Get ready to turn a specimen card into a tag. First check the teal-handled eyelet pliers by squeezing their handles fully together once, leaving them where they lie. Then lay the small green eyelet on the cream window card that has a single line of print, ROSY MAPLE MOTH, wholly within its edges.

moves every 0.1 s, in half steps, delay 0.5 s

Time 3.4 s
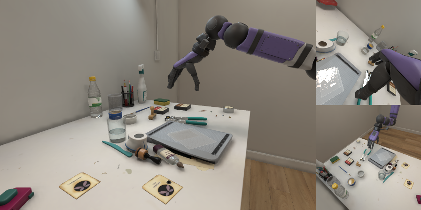C514 R523524415500600500413500549093t515490622i521603619m504605623r487605619l472601598e616504368

hold
B500504500
B500515500
B500530500
B500545500
B500556500
B500563500
B500565500
B500563500
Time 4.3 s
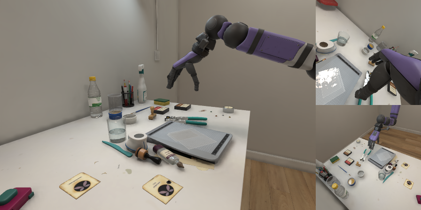C514 R522524413500600500413500549093t515490622i521603619m504605623r487605619l472601598e615504366

B500556500
B500546500
B500532500
B500516500
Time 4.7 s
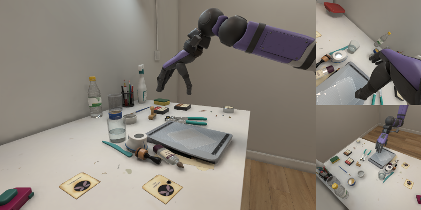C514 R511524393500600500413500549093t515490622i521603619m504605623r487605619l472601598e605504349

hold
hold
hold
hold
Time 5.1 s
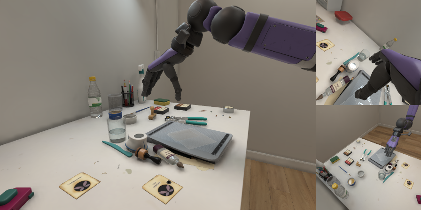C514 R500524374500600500413500549093t515490622i521603619m504605623r487605619l472601598e593504328

hold
R510504515500508500500
R525508533500516502500
R540512553498526502500
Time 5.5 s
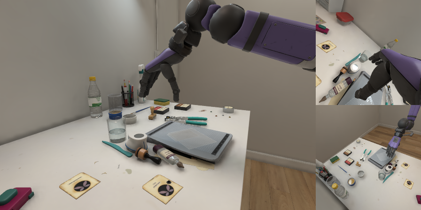C514 R499524372500600500413500549093t515490622i521603619m504605623r487605619l472601598e591504325

R550514567498532502500
R556518579500538502500
R561520582500540502500
R560520580498540502500
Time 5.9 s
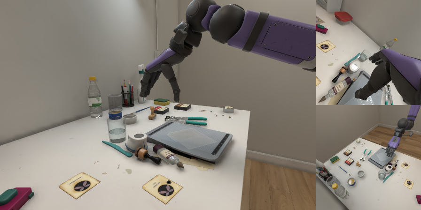C514 R500525374499600500414500551093t515490622i521603619m504605623r487605619l472601598e591504325

R561520582498540502500
R559520582500540502500
R558520580501540504500
R560520580501538504500
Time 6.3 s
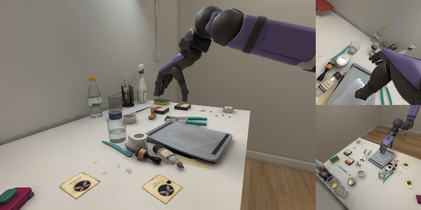C514 R510527387497600499428498569093t515490622i521603619m504605623r487605619l472601598e592504326

R560520580498538502500
R558518580498540502500
R556520577500540502500
R555528571500540502500
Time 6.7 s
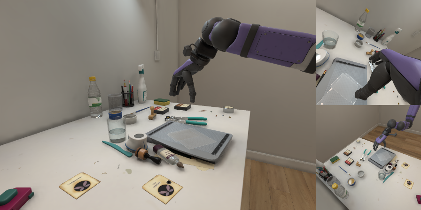C514 R522531404495600499450498586093t515490622i521603619m504605623r487605619l472601598e593504329

R550538565499540504500
R543548558499540504500
R540560549500538502500
R530570540500538502500
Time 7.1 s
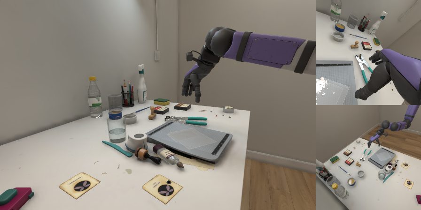C514 R533535420492600500475498597093t515490622i521603619m504605623r487605619l472601598e592503333

R523574533501538504500
R515566522500530502500
R510550513500522502500
R505526505
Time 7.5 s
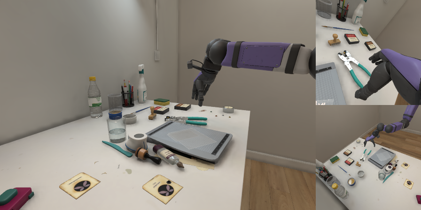C514 R543543433490599501502499600093t515490622i521603619m504605623r487605619l472602598e591501338

R502510502
hold
R500500500
hold
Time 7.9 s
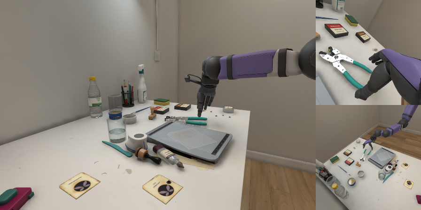C514 R547557439489599503525500597093t515490622i521603619m504605623r487605619l472602598e589500342

R500502500
R498506500
R498510502
R498512500500502500500
R498512502
R498512500
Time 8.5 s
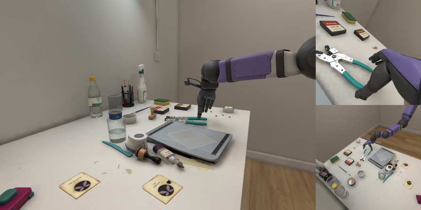C514 R547559439488599504528500596093t515490622i521603619m504605623r487605619l472602598e588499343

R498510502
R500510500
R500512500
R500512500
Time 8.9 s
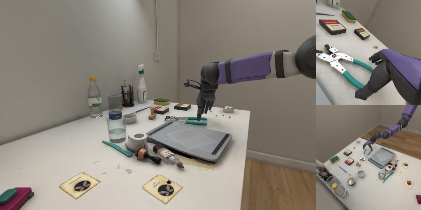C514 R547561439488599504529500596093t515490622i521603619m504605623r487605619l472602598e588499343

R500512500
R500510500
R502512500
R502512500
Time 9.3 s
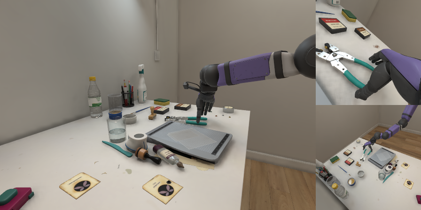C514 R547563440488599504529500596093t515490622i521603619m504605623r487605619l472602598e588499344

R500512500
R500512498
R500512500
R500512500
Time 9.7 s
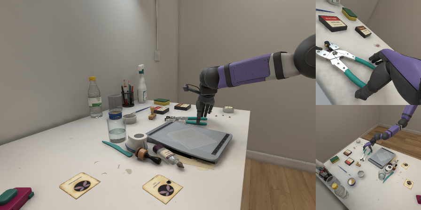C514 R547565440488599504529500596093t515490622i521603619m504605623r487605619l472602598e588499344

R500500500
hold
hold
hold
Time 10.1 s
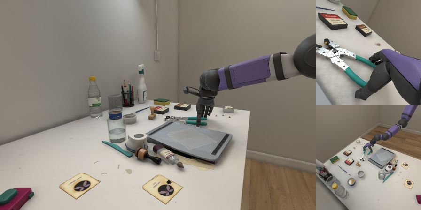C514 R547568440488599504529500596093t515490622i521603619m504605623r487605619l472602598e588499344

hold
hold
R500498500
R500496500
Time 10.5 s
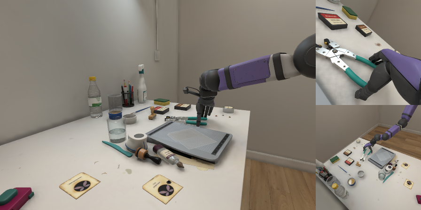C514 R547568440488599504529500596093t515490622i521603619m504605623r487605619l472602598e588499344

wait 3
Rt500505500i500496501m500495500r500495500l500497502
hold
Rt500505500m500495500l500497502
Rt500505500m500495500r500496500l500497502
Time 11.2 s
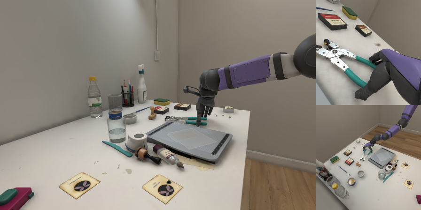C514 R547567440488599504529500596093t515490622i521603619m504605623r487605619l472602598e588499344

Rt500505500m500495500r500495500l500496502
Rt500505500i500504499m500495500
Rt500502500m500499500r500496500l501496502
Rt500519500i499475503m500495500r500498500l501491503
Rt502539496i499463502m500489500r500495501
Rt503553489i499457499m500483500r500492501
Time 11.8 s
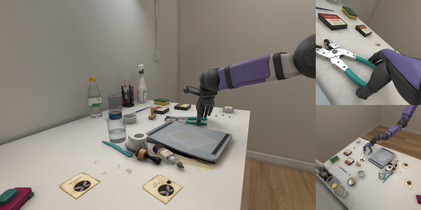C514 R547567440488599504529500596089t515496622i521599620m504600623r488600620l472598600e588499344

Rt504545488i500469497m500488500
Rt504539485i500467493m500487498r500495500l500495502
Ri499463492m500490498r500496500l500493502
Ri499461492m500489498r500496500l500493502
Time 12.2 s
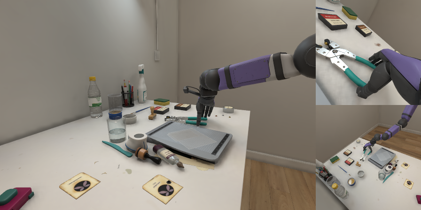C514 R547567440488599504529500596084t515499622i521599620m504597623r487597619l472592603e588499344

Rt505538484i499462492r500496500
Rt504530490i499472496m500494499
Rt501511498i499491500m500498500r500501500l500501500
Rt500499500i499501500m500501500r500503500l500503499
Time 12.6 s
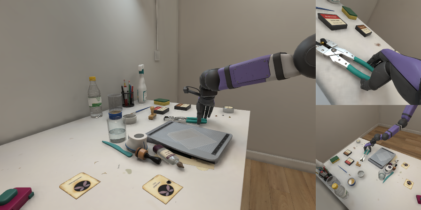C514 R547567440488599504529500596048t514520622i521584623m504583623r487589620l472586605e588499344

Rt500499500i500503500m500503500r500505500l500505499
Rt500498500i500504500m500504500r500506500l500505499
Rt500499500i500503500m500504500r500506500l500505499
Rt501487500i500511498m500512500r500513500l500509497
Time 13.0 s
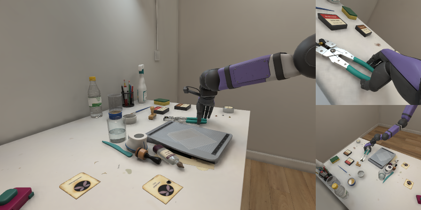C514 R547567440488599504529500596048t514519622i522582623m504581622r488585620l472579607e588499344

Rt501477499i500518495m500521499r500514499l500513495
Rt502475497i500518494m501521498
Rt501481496i499513495m501516498l500508496
R500498500t500496499i500501499m500502500r500502500l499506497
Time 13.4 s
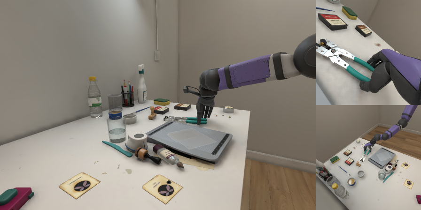C514 R547567440488599504529500596059t514513623i521588623m504586623r487589620l472583606e588499344

R500482500t500504501i500496501m500495501
R500462500i500494502
R500442500m500496501
R500432500
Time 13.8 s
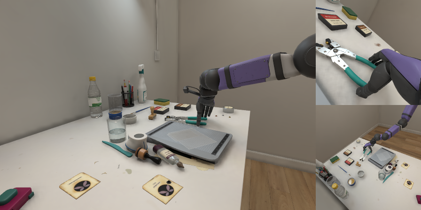C514 R547567440488599504529500596093t515492622i521605619m504606622r487603620l472595602e588499344

R500438500
R498454500
R500478500
R500492500
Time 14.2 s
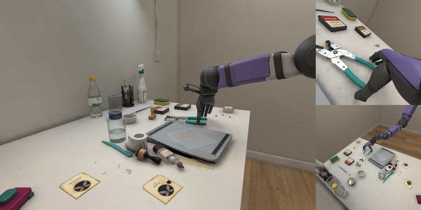C514 R547564440488599504529500596093t515489621i521605618m504607622r487606620l471601599e588499344

hold
hold
hold
Rm500499500
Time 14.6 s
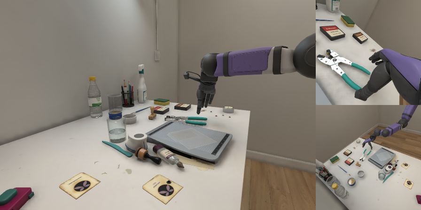C514 R547552440488599504529500596093t515490622i521604618m504605623r487606620l471601599e587499344

Ri499500500m500488501r500497501l500499500
Ri497500500m500458494r500466501l501484506
Ri495500500m501444481r501443487l505457503
Rm502447469r503435466l509439484
Rm500470474r504456458l509448469
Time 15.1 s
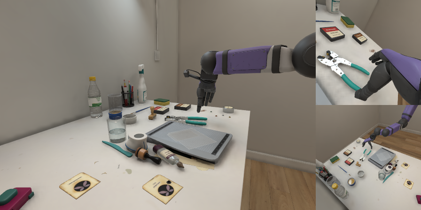C514 R547551440488599504529500596093t515490622i521604618m504605623r487606620l471601599e586498344

Rm500488484l506472473
Rm501495492r501497488l503491481
Rm501497493r500499495l502498496
Rl502499498 B500496500
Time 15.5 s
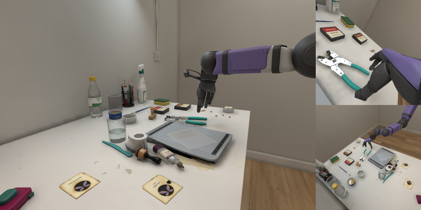C514 R547551440488599504529500596076t515490622i518604619m507559614r487563617l474574605e586498344

Rr500499497l501499498 B500485500
Rl501500498 B500469500
B500454500
Rl501500499 B500444500
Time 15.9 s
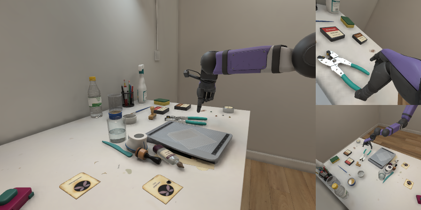C514 R547551440488599504529500596066t515490622i516604618m506538591r491533581l480533574e586498344

B500439500
B500440499
B500447499
B500459500
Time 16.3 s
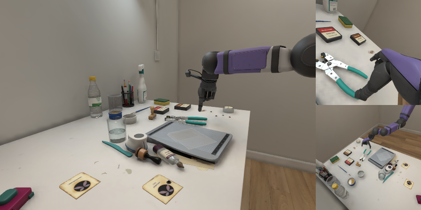C514 R550551446488599504529500596065t515490622i516604618m506537587r491532579l481532572e589498349

B500475500
hold
hold
hold
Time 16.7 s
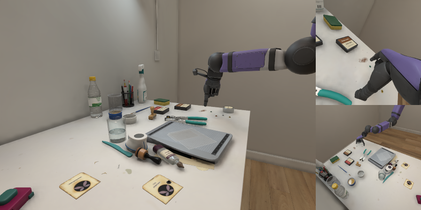C514 R563551467488599504529500596065t515490622i516604618m506537587r491532579l481532571e600498369

hold
hold
hold
R509506509500486500500t500508500i500494502
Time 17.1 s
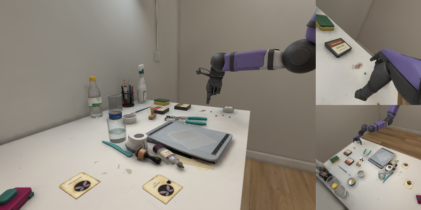C514 R567551475488599504529500596065t515490622i516604618m506537587r491532579l481532571e606498380

R517512516498472498500t500514500i500489503
R527518520498464498500i499490503
R521516521498460498500t500511496i499491501
R523520517498460498500t500511488i499489491
R520522515498460498500t500510486i501486483
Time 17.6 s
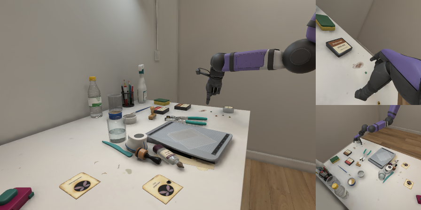C514 R567551475488599504529500596065t515490622i516604618m506537587r491532579l481532571e606498379

R518524515496460499500t501510488i502489484
R518526513496460499500t501512492i502490490
R516526514498460500500t501512495i501490497
R514530510498460500500t501511497i501488499
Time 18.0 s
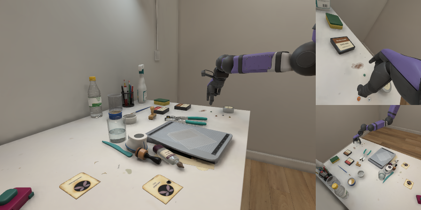C514 R570554478489599500507501600046t515504621i515593621m506537587r491532579l481532571e613501378

R512530510496460501500t501511499i502488499
R508530511496460499500t500503499i500498499r500499499
R507530507498462498500t501509497i502491496m500499497r500499496l501500497
R505528505498466498500t500501500i500497500m499500500r500500499l501501500
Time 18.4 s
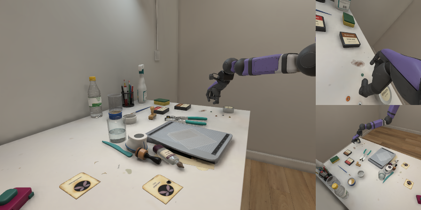C514 R574558481492600495480504598025t516517607i516578606m506537587r491532579l481532571e619501381

R505518503498478500500t500500501
Rt500499502m500500501
Rt501503498i501495498r500499500l501500500
Rt502512494i503487493m501498496r500499496l501499497
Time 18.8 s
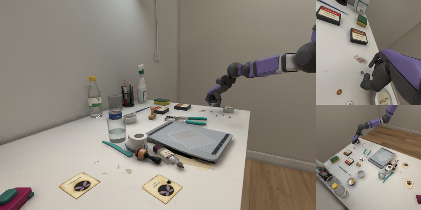C514 R577565483495599491454506589006t517530604i518565605m507536587r491532579l481532571e622498388

Rt500503499i500497499m500501500r500499499l501500500
R498502498t499498502i498505502m500501501r500500501l500500501
R495504497i498509505
R491506495i499505502
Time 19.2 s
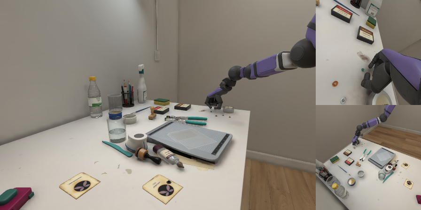C514 R578568484497599489440507580003t517531604i518562604m506536586r491532578l482532570e623495395

R491506495
R491506495
R493508495
R495508497
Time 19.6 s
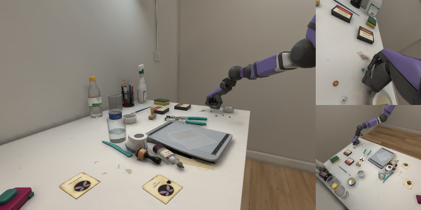C514 R578568484497599489440507580000t518537602i520557602m506536586r491531577l482532569e623495394

R498510498
R500510500
R500510500
R500510500
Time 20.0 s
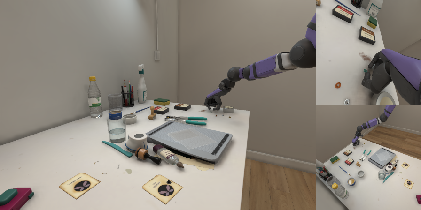C514 R576570483497599489440507580000t517534604i519562604m506537587r491531578l481532570e623496394

R500510500
R500498498
Ri499502502
Ri499502502
